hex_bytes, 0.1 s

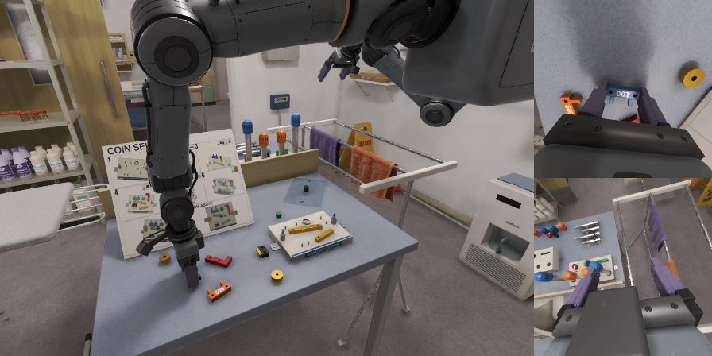R 259 128 1163, -27 72 64, 92 0 39, 94. L -210 532 521, 0 100 0, -47 0 88, 54. Base. Camera 547, -1 45 90, 100 2 0

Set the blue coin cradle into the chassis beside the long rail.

8008008008008008000008067FB7F3800800800873800800800
